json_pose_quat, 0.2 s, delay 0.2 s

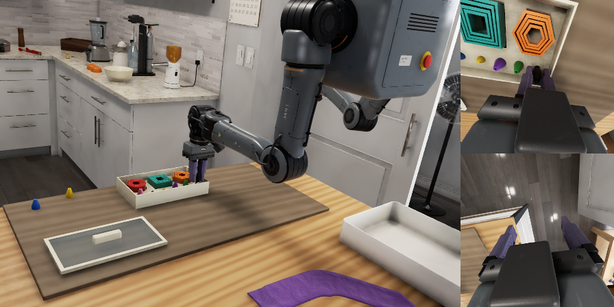R 567 -378 184, 20 -5 -98, 0 -100 5, 94. L 412 252 65, -1 0 -100, -2 -100 0, 22. Base. Camera -602 975 608, 72 -61 -34, -61 -78 11
{"right": {"position": [0.567, -0.378, 0.184], "rotation": [0.023, 0.995, 0.000, 0.101], "gripper": 0.094}, "left": {"position": [0.412, 0.252, 0.065], "rotation": [0.001, -1.000, 0.009, 0.003], "gripper": 0.022}, "base": [0.000, 0.000, 0.000]}

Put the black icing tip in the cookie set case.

{"left": {"position": [0.411, 0.252, 0.047], "gripper": 0.017}}
